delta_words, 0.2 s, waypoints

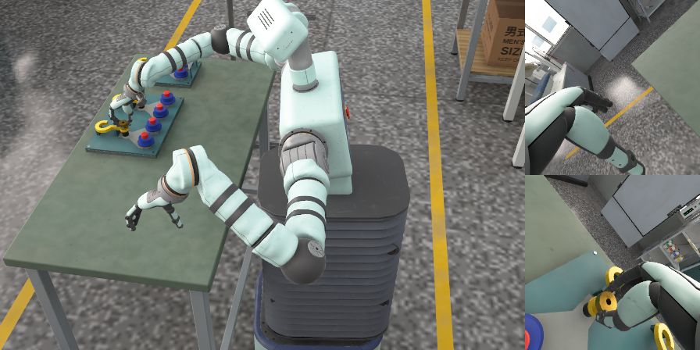R -480 1154 1575, 1 100 0, -100 1 5, 21, tips 11 22 104, 18 57 106, 3 55 105. L -251 934 902, 0 100 0, 100 0 -5, 81, tips 13 10 103, 18 -89 104, 3 -89 105. Base. Camera 2022, -1 66 75, 100 2 0

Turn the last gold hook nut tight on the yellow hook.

R left 1 up 1 cw 29 tipleft 1 close 14t504513497i499492498m500498499 L right 0 B500500499
